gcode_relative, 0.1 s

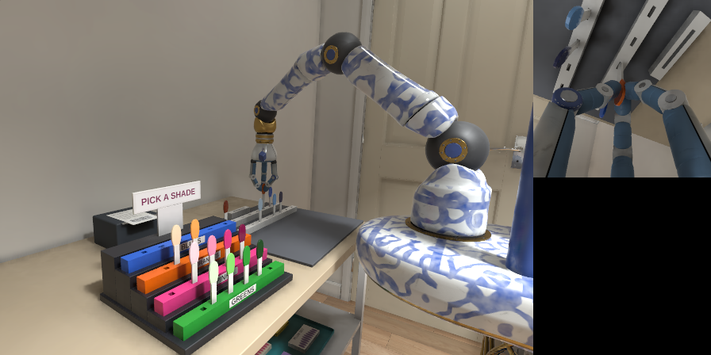R 607 -118 100, 1 0 -100, 100 1 1, 0, tips 0 -9 146, 6 4 145, -5 4 146. Base. Camera 28 758 325, 53 -83 -18, -84 -55 3

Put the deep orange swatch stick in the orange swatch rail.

G91 G1 X-5.7 Y12.8 Z11.1 A0.0 B0.0 C0.0 S13.9
